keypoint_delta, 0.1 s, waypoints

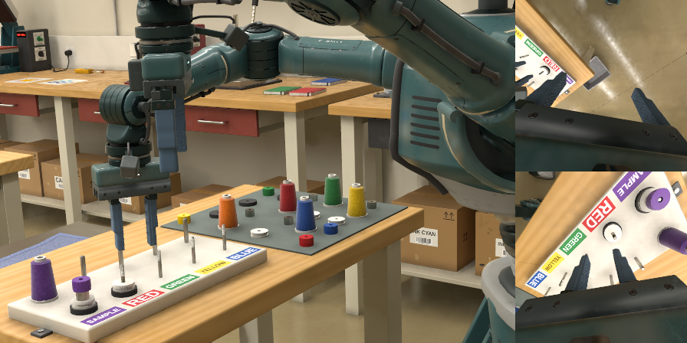R -207 383 1261, -1 100 0, -93 -1 -37, 39. L -111 199 1013, 0 100 0, 0 0 -100, 110. Base. Camera 479, -1 22 98, 100 5 0

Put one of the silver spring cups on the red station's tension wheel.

R543499567498500500507501502 L500500500 B500500500
